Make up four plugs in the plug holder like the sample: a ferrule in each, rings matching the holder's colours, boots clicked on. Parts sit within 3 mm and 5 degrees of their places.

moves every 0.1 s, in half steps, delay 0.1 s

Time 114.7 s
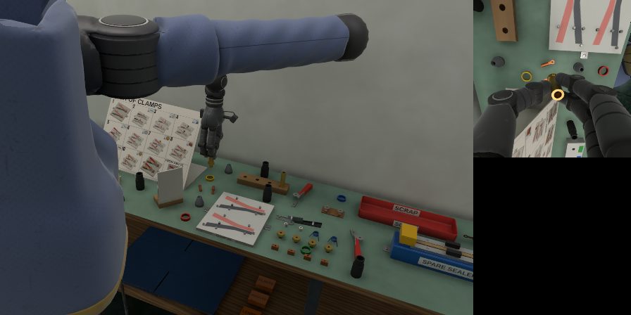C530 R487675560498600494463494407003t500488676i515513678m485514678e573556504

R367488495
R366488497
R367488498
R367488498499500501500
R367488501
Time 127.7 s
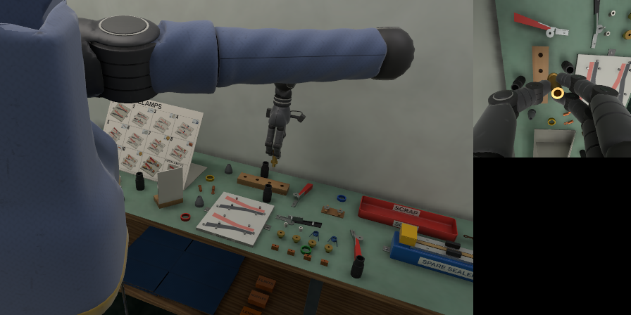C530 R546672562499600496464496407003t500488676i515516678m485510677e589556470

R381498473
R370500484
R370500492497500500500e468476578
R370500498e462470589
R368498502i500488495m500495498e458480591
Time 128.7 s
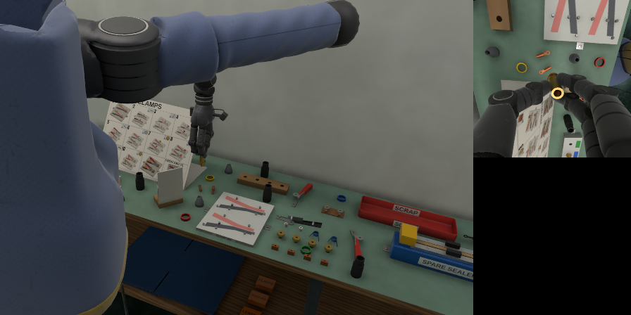C530 R479674559500600494463495407003t500488676i515515678m485510677e568549511

R369498508e413500594
R370502507e410504588
R370498509e407500583
R370498507e400506579
R371498505e397508573
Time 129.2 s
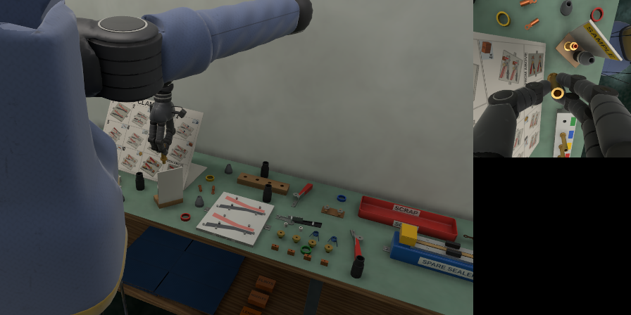C530 R444674562500600494464494407003t500488676i515515678m485510677e543548537

R370504507500500500500e394510570
R371506508m500496499e386512565
R373514507e387518557
R378520507e394524547
R394530505e407532537
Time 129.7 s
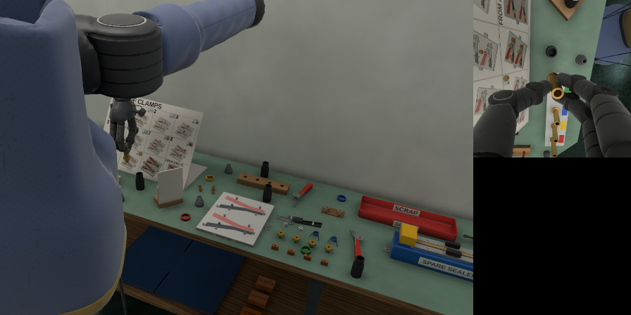C530 R410677564500600493463494407003t500488676i515515678m485511678e512551557

R415540503e422536527
R441546503
R466552500
R486542500
R496534499
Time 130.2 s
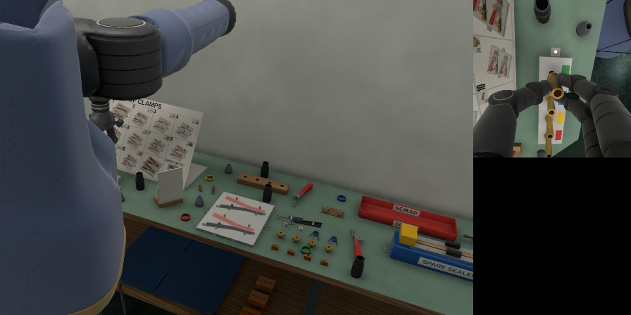C530 R392690565500600493463493407003t500488676i515515678m485511678e491559564

R499516499
R499502499
R497496497500500500500
hold
R499498499
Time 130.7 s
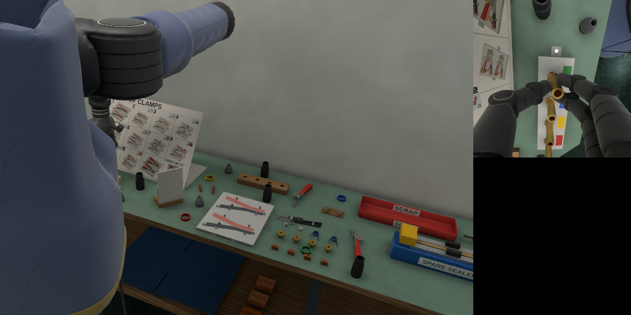C530 R392694565500600493464493407003t500488676i515515678m485511678e490563564

R501502499500500503500
R501506499499500504500
R501506499
R500506497
R497506497501500501500
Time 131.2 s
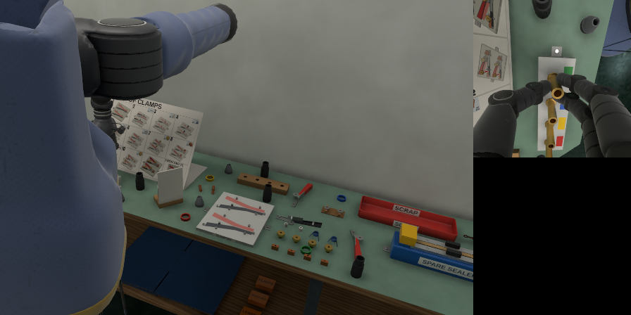C530 R392695566498600492464492407003t500488676i515515678m485511678e492565564

R497508497
R499508499
R499510499
R499510499
R499508496
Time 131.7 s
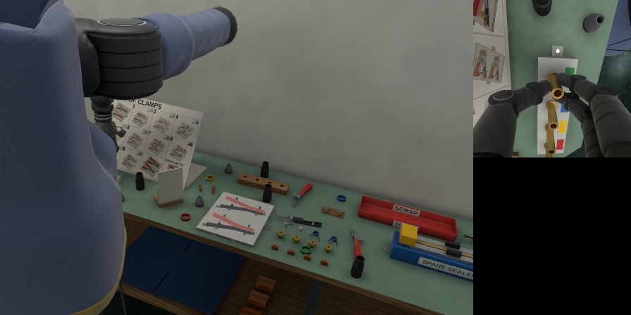C530 R392699565497600493464492407003t500488676i515515678m485511678e492567563

R500506497
R500504497
hold
hold
hold
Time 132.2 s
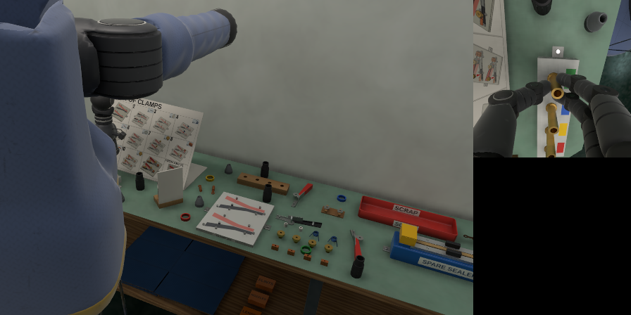C530 R392700565497600493464492407003t500488676i515515678m485511678e492568563

hold
R499500499
Re496496501
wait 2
Rt500508496i500490496m500497499
Rt500503499i500497499m500499500
Rt500499500i500501500m500501500
Rt500498500i500502500m500502500
Rt500497500i500503500m500504500
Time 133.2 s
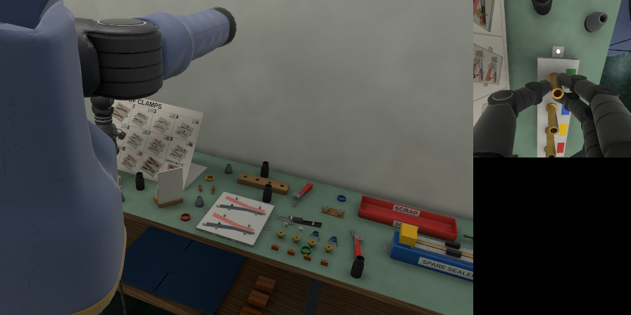C530 R392701565497600493464492407005t500487677i515517678m485511678e492567564

Rt500497500i500503500m500504500
Rm500504500
Ri500502500m500503500
Ri500501500
Ri500498500m500501500
Rt500498500i500497500
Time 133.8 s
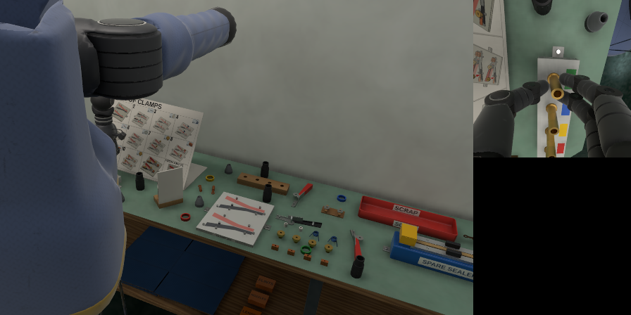C530 R392701565497600493464492407012t500483677i515521678m485516678e492567564

hold
hold
R499484499t500497500i500501500m500503501
R497468497
R497452497
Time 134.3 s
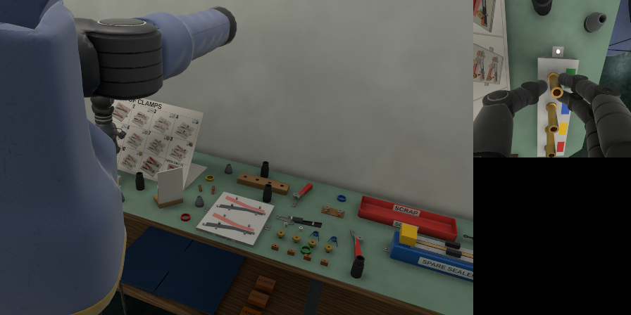C530 R392699566497600493464492407015t500480677i515519678m485517678e492567563

R499442496
R499438499m500501500
R497442497
R497450497499500499500
R497462497
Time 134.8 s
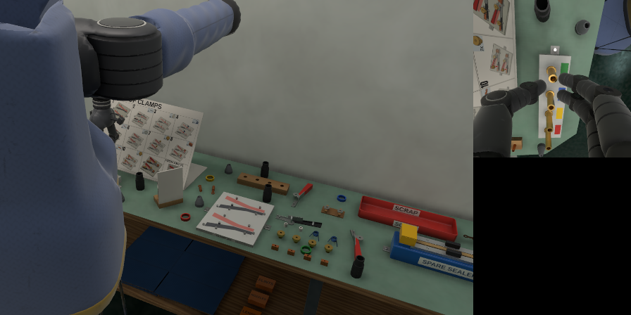C530 R392685565497600493464493407018t500479677i515520678m485519678e494559563

R499478499
hold
hold
hold
B502504500
B507514500
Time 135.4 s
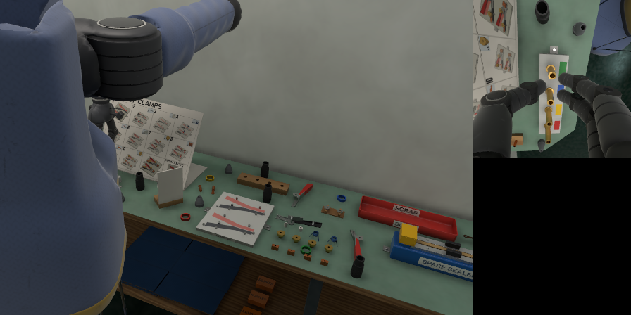C530 R392681565497600493464492407018t500479677i515520678m485520678e495556563

B513527500
B519539500
B523546500
B524548500
B522546501
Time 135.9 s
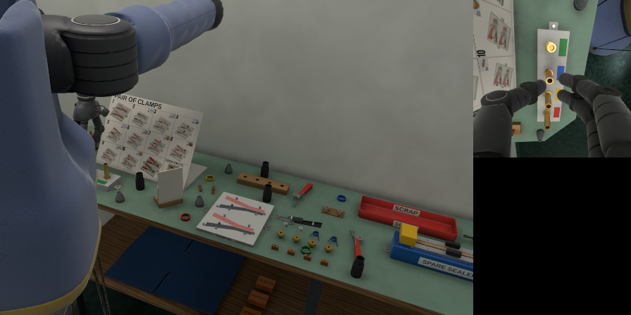C530 R375681571497600493464492407018t500479677i515520678m485520678e477556568

B518537501
B512524500
hold
hold
hold
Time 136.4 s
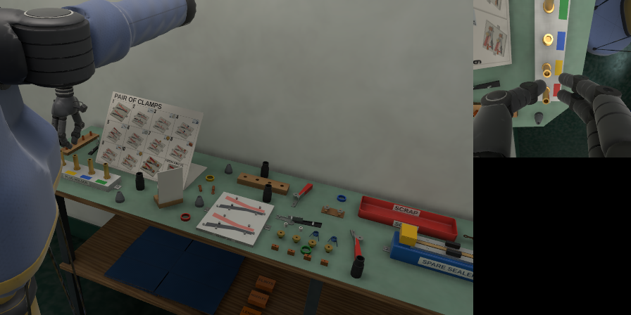C530 R358681576498600492464492407018t500479677i515520678m485520678e461556573

hold
hold
hold
hold
hold
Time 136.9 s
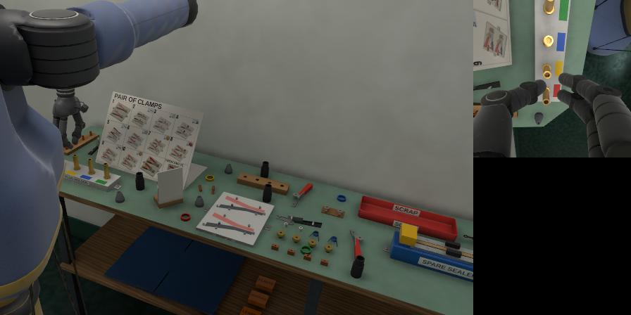C530 R358681576497600492464492407018t500479677i515520678m485520678e460556573

R500498500
R486502517500498500500
R472508540499496499500
R454514567500494497500
R441520588500490497500
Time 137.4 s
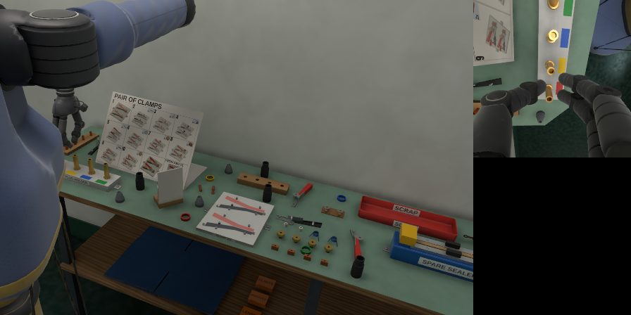C530 R356682580498600492465492407018t500479677i515520678m485520678e457557574

R434524601500486494500e397506519
R433524608500486494500e381508518
R434520604501486496500
R441520594503488497500
R454530572504492499500
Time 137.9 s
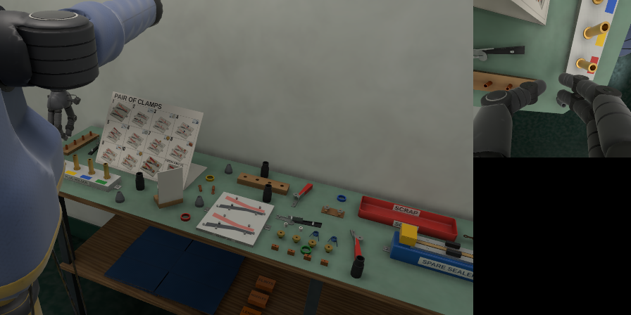C530 R339689607503599490476490403018t500479677i515520678m485520678e429559579

R465528553504494499500
R482530530
R492528511
R497518500e487514499
Re492506500
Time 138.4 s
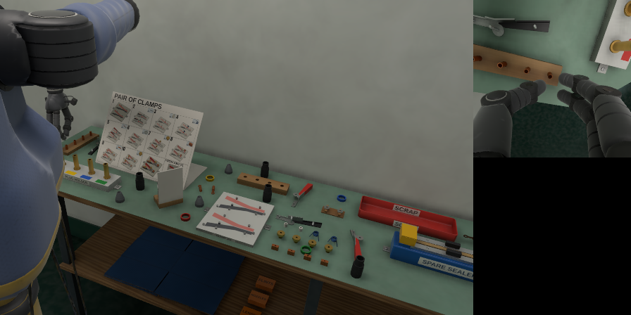C530 R331697620505599490480491402018t500479677i515520678m485520678e414565579

hold
hold
R500512497
R499526499
R499538499
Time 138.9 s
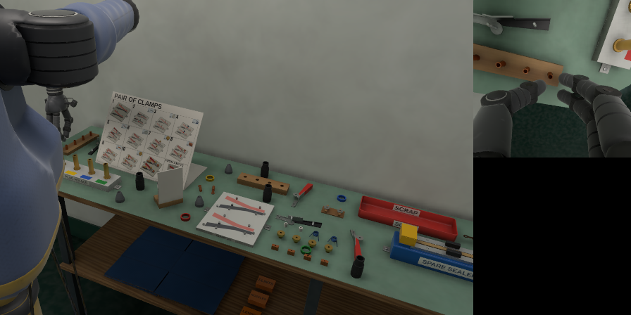C530 R331699620504600491480492402018t500479677i515520678m485520678e413566579

R497536500
R497530497
R497520497
R499508499
hold
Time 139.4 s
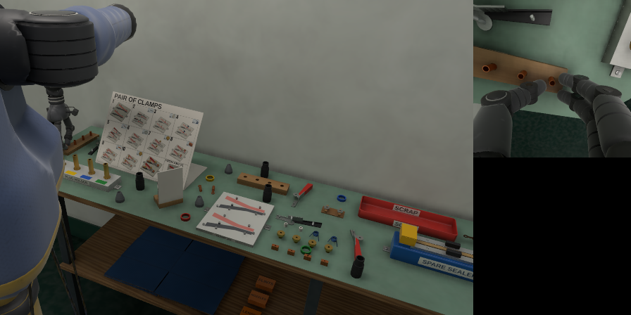C530 R331709620504599491480492402018t500479677i515520678m485520678e411572578

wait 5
R497496497
hold
hold
hold
Rt500505500i500494500m500494500
hold
Rt500505500i500494500m500494500
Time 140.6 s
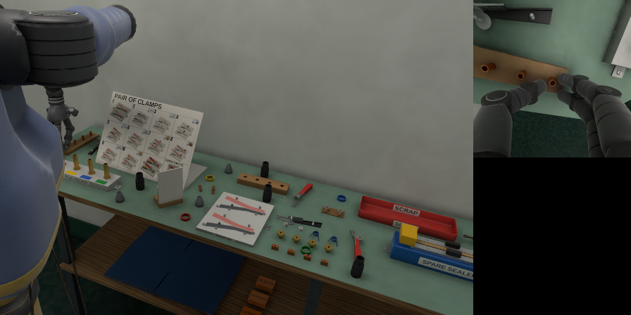C530 R331709620504600491480492402016t500480677i515519678m485519678e411572578

Rt500505500i500494500m500494500
Rt500505500i500494500m500494500
Rt500505500i500494500m500494500
Rt500502499i500497499m500499499
Rt500504497i500495497m500498498
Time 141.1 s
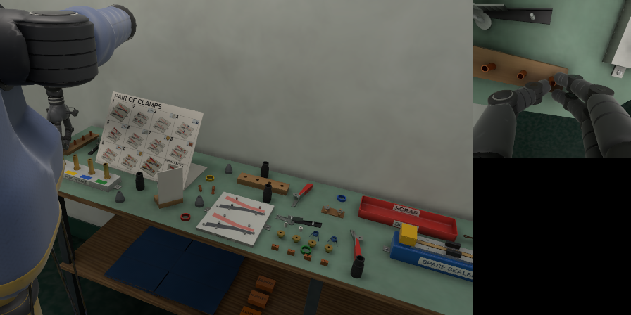C530 R331709620504600491480492402001t500487677i515512679m485509679e411572578

R500492497
R500482497t500506498i500494497m500497499
R499474499
R499470499
R499476499i500493498
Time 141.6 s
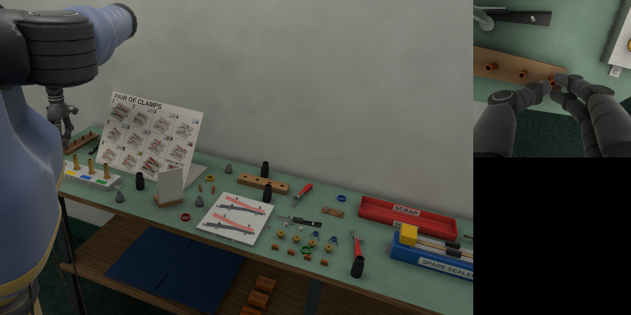C530 R331706620504600491480492402000t500488676i515512678m485506677e412571578

hold
hold
hold
hold
R503484477503502500500e513488501
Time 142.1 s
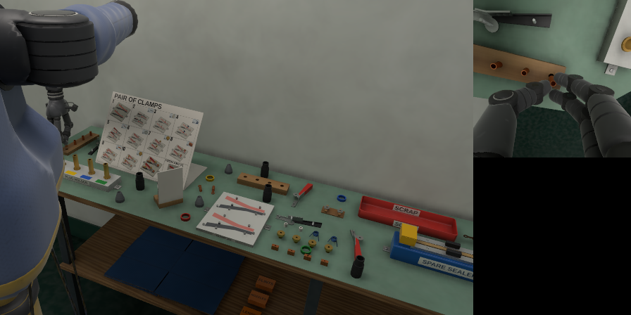C530 R331703620504600491480492402000t500488676i515512679m485506677e412569578

R508470455507504499500
R516454429514508497500
R521444408518512496500
R522436398523514494500
R522434395525514491500e524450501
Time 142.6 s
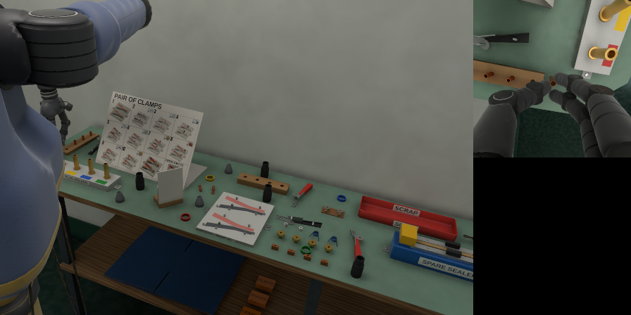C530 R335693604506600503473505404000t500488677i515512679m485506677e424562579

R518444405521512493500
R515456422516510493500e479430499
R514478440508508494500e473448499
R508492458504506496500e479480499
R504514476e489510500
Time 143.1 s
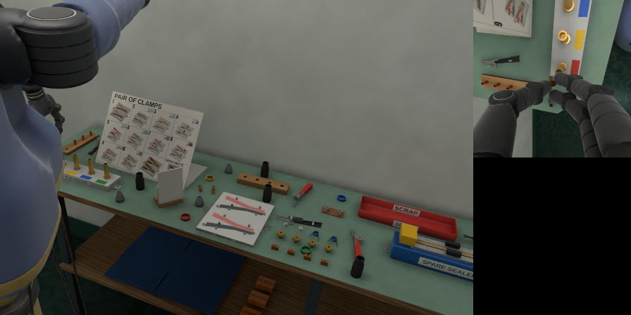C530 R340682583512598519465522409000t500488677i515512679m485506677e424547579

R503522491e496520501
R499514499
hold
R497498497501500499500
hold
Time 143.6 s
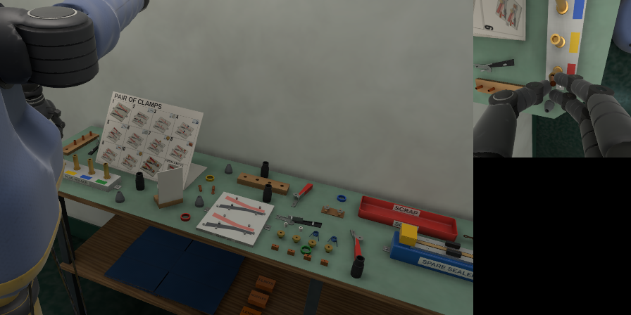C530 R341686582513597519464522409000t500488677i515512679m485506677e423549579

R500498497
R500504497500500503500
R500508500500500506500
R500506500
R500504497
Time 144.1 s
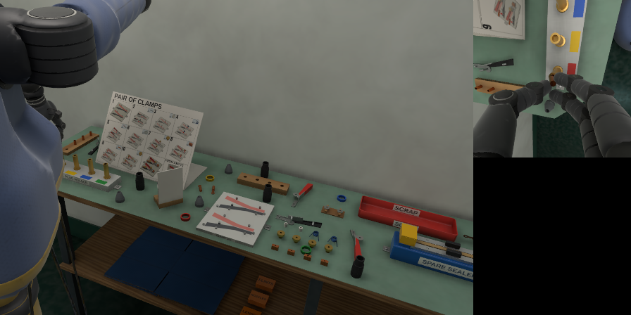C530 R341687582511598519464522409000t500488677i515512679m485506677e424550579

R497502494500498500500
R496502496
R497502497
R499502496499500501500
R500500500490500504500
